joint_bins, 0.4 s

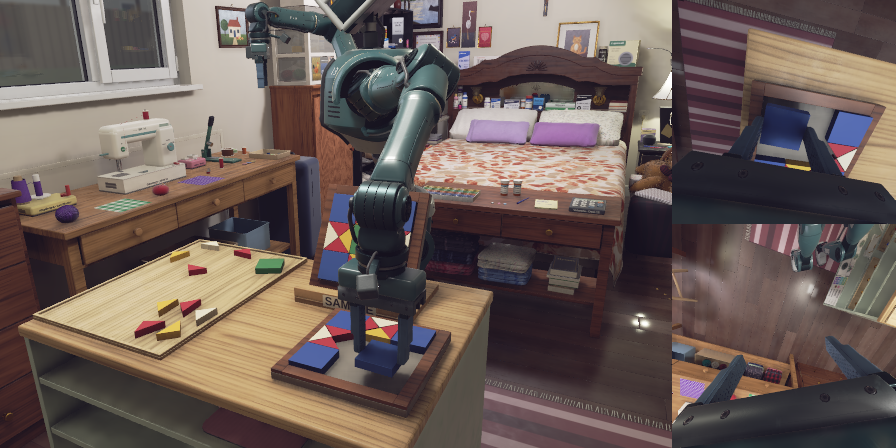R joints -8 122 32 111 -52 97 -145, 343 -330 380, 0 0 -100, 0 100 0, 110. L joints 47 107 -98 58 -47 58 -5, 102 771 66, 1 0 -100, 85 -53 1, 56. Torso joints 458. Base. Camera 181 1415 461, -3 -95 -31, -100 4 -3

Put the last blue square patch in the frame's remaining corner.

128 128 128 128 128 128 128 255 129 123 120 120 135 127 126 117 128 128 128 128
